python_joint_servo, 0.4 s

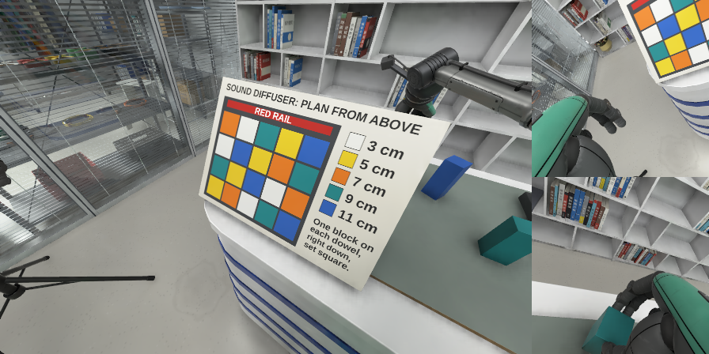R joints 114 36 -89 47 59 -71 75, 789 -398 109, 17 11 -98, 55 -83 0, 34, tips 16 22 124, 23 71 125, 6 71 125, -10 41 63, -21 40 57. L joints 152 103 -82 138 105 -96 27, 364 314 252, 0 -1 -100, -98 20 0, 62, tips 15 -8 124, 24 -86 125, 6 -86 125, -10 -40 66, -21 -39 60. Torso joints 97. Base. Head 0 22. Camera 243 0 390, 75 0 -66, 0 -100 0
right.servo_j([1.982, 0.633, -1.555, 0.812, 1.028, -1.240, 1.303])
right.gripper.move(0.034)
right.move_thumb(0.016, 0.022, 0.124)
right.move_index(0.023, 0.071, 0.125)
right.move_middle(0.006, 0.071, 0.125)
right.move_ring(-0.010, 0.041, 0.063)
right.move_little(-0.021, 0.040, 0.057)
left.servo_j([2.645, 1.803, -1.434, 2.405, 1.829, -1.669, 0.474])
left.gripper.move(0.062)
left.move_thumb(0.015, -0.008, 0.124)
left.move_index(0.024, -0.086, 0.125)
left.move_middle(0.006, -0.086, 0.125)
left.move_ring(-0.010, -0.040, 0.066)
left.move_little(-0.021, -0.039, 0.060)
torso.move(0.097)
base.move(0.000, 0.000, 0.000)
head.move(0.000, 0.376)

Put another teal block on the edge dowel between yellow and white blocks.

right.servo_j([2.034, 0.977, -1.534, 1.129, 1.099, -1.250, 1.150])
right.gripper.move(0.019)
right.move_thumb(0.016, 0.038, 0.120)
right.move_index(0.023, 0.062, 0.124)
right.move_middle(0.006, 0.060, 0.122)
right.move_ring(-0.010, 0.041, 0.059)
right.move_little(-0.021, 0.040, 0.053)
left.servo_j([2.642, 1.806, -1.437, 2.407, 1.825, -1.665, 0.472])
left.move_index(0.023, -0.086, 0.125)
left.move_little(-0.021, -0.039, 0.059)
torso.move(0.098)
